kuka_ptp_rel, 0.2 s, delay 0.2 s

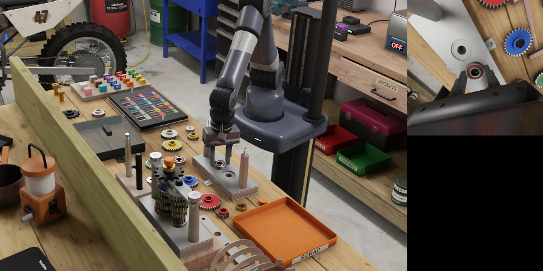R joints -24 37 94 0 49 -41, 452 172 52, -1 0 -100, 90 -43 0, 42. Torso joints 514. Base. Camera 1472 1212 959, -59 -65 -49, -75 66 3

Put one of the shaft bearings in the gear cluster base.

PTP_REL {A1 0.17, A2 0.05, A3 -0.10, A4 0.00, A5 0.05, A6 -0.18}
GRIP(32.0)
